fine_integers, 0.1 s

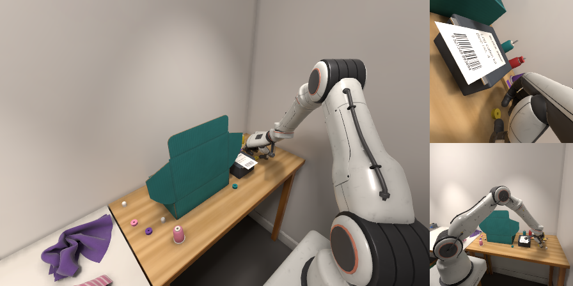R 644 -435 14, 12 -37 -92, 95 31 0, 18, tips 24 39 155, 24 95 157, 9 61 105, -14 58 94, -31 55 85. Base. Camera 97 321 675, 66 -54 -53, -64 -77 -1
64372,-43493,1374,16414,22697,-3273,1792,2441,3878,15464,2401,9458,15659,919,6143,10541,-1377,5750,9356,-3060,5537,8458,0,0,0

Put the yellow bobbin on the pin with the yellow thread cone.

64343,-43486,343,16411,22683,-3265,1790,2432,3888,15463,2393,9445,15649,916,6162,10488,-1383,5753,9374,-2976,5538,8390,2,7,1
